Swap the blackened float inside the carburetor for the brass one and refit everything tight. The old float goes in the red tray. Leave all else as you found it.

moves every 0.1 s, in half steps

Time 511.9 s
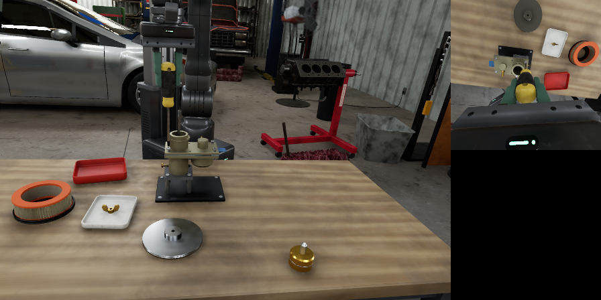C522 R471535432501600500403501476031e482465523

R501498502500616500500
R501500502500616500500
R501500502500616500500
R503498501500614500500
R503498501500614500500
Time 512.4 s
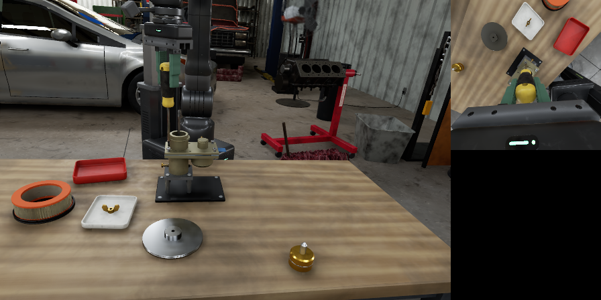C522 R472535431500600500433500574031e482465523

R501498502500616500500
R501498502500616500500
R501498502500608500500
R502506504498568501500
R502512504
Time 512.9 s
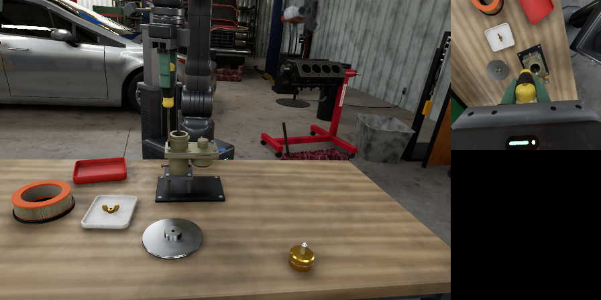C522 R472535431500600500519500598031e482465523

R501508502
R501502502502500499500
hold
hold
R502502504500452500500
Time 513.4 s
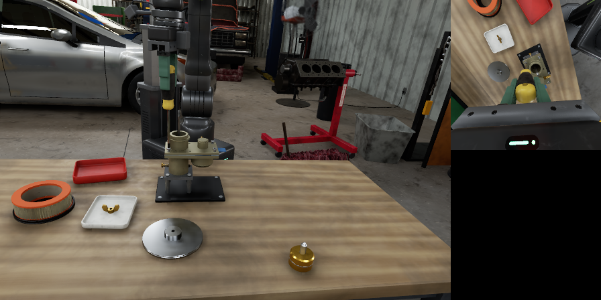C522 R472536431500600499521501598031e482465523

R502502504500404500500
R501502502500386500500
R499502503502384499500
R499502503502382499500
R501502502500382500500
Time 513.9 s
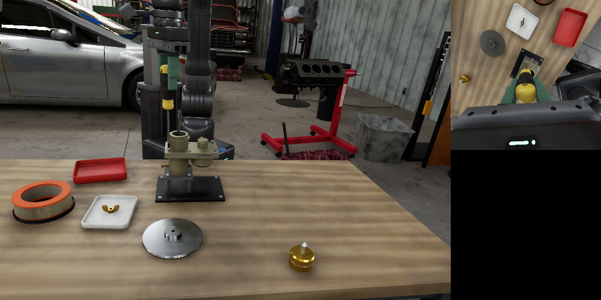C522 R472536431500600499439501579031e482465523

R502502504500384500500
R501502502501384502500
R501502502501382502500
R501502502502382499500
R501502502502384499500
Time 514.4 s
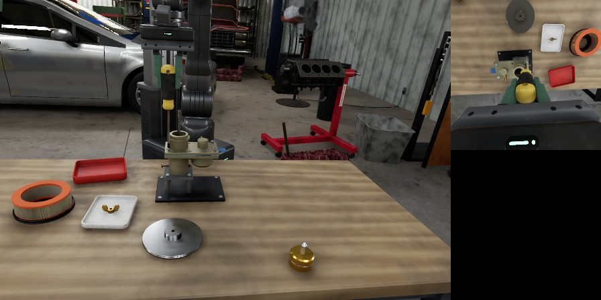C522 R472536431501600500404500474031e482465523

R501502502500384500500
R502502504500382500500
R501502502500382500500
R501502502501382502500
R501502502501384502500
